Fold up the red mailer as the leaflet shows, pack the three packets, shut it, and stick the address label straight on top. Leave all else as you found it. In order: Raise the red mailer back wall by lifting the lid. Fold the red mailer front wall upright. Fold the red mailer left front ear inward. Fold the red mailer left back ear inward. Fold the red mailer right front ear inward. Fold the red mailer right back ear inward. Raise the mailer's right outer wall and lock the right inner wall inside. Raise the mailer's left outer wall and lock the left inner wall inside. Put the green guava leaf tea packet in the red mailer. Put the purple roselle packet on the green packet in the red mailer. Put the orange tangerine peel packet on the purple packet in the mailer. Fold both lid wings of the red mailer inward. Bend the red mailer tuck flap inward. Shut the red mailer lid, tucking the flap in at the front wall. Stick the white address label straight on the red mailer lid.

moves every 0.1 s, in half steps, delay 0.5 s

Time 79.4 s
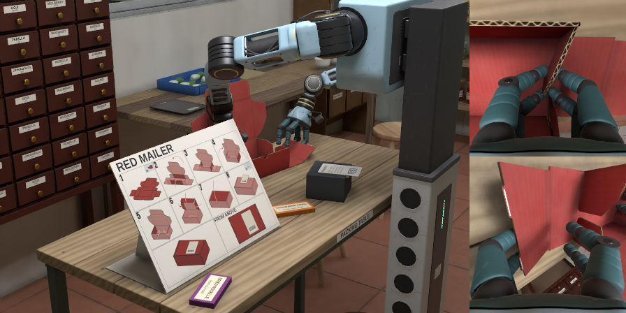C519 R540677780459583462440444443049t518467631i519533631m481533631r481467631e632602801 L492680727512599487427500432000t519509631i519494631m481494630r481508630e490581672

R465438463466496548500r500503500e517522481
R460446458466496548500t501502500
R458460460469496544500r500503500
R461474462475498535500t500504500i500498500m500498500r500505500
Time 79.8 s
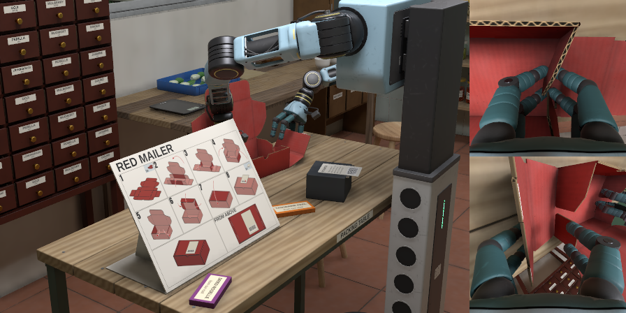C519 R536668777450575457447434447051t518466631i519533631m481533631r481465631e635601801 L492680727512599487427500432000t519509631i519494631m481494630r481508630e490581672

R471488473484498523500t499504499i500495499m500494499r500505499
R481500483t499504499i500494499r500505499
R489506493t500503499i500494499m500494499r500504499
R493510496500500502500t500503500i500495500m500496500r500504500
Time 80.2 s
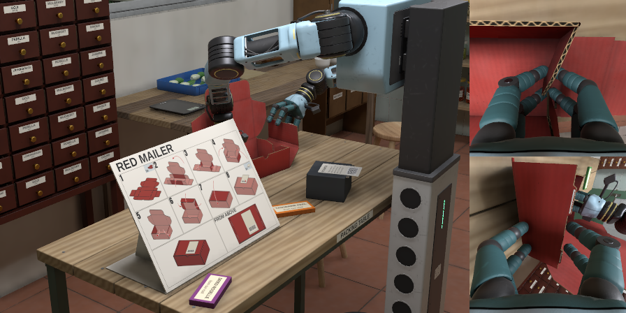C519 R530657771435552445467415459050t519466631i519533631m481533631r481466631e638603799 L492680727512599487427500432000t519509631i519494631m481494630r481508630e490581672

R494510499t500503500m500496500
R496510499i500497500m500497500r500503500
R496510499t500502500i500497500m500496500r500503500
R495510497503500497500t500502500i500497500r500503499
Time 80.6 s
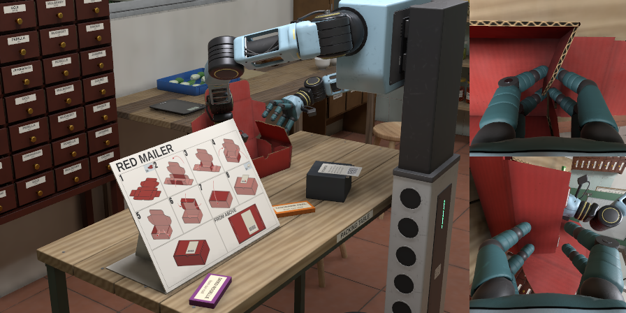C519 R525653766429535439481407468043t518470630i519529630m481529630r481471631e636610794 L492680727512599487427500432000t519509631i519494631m481494630r481508630e490581672

R491508494514502485500i500497500m500497500r500503500
R488506489527504471500t500501501i500497500m500497500r500503500
R486502489538506461500t500501501i500497500r500503500
R486500489543508456500m500498500
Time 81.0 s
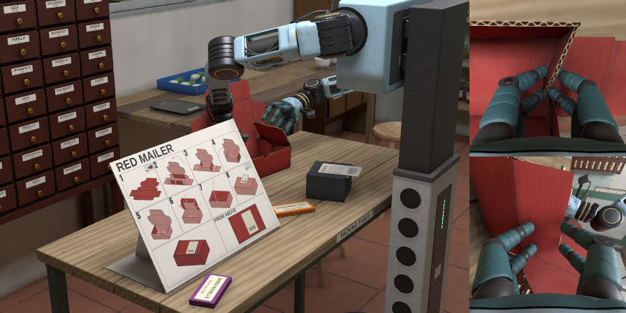C519 R525654766429535439482407468034t519475630i519524630m481524630r481475630e636611793 L492680727512599487427500432000t519509631i519494631m481494630r481508630e490581672

R488500491543508456500t500499500i500500501m500501500r500499500
R487502493540510460500t500495501i500506501m500506501r500495501
R491504496532508468500t500485501i500517501m500517501r500484501
R492504498524506475500t500486501i500518501m500516501r500485501
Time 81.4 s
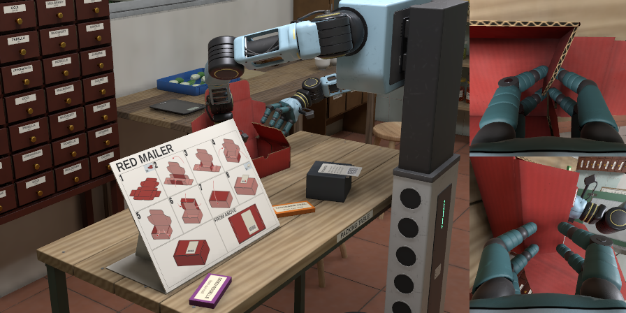C519 R524656765431543441476410463027t519478630i519521630m481521630r481478630e634609795 L492680727512599487427500432000t519509631i519494631m481494630r481508630e490581672

R496506501519504480500t500490500i500517500
R498506502514504485500i500512500
R498508500513504487500i500509500
R498510500511502488500i500504500
